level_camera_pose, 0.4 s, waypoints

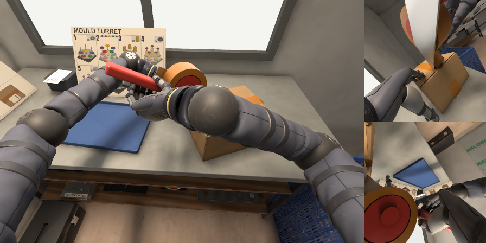R -75 240 355, -32 -8 94, -65 74 -16, 18, tips 15 26 125, 21 58 125, 4 61 126, -13 62 122, -28 61 110. L 4 392 478, 45 88 -14, -87 47 14, 96, tips 15 11 123, 21 -102 125, 4 -106 125, -13 -105 122, -28 -103 103. Base. Head 4 46. Camera 1292, 0 72 70, 100 0 0
R481560339468492594435574484018t500500500i500500500m500500500r500500500l500500500 L501598369545588486413547514096t500500500i500500500m500500500r500500500l500500500 B500500500 E500500

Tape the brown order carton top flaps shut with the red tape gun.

R473575336466494594464593493003t509536485i500495498m500495498r500496499l500492498 L501601370541590485411543513083i500511502m499515502
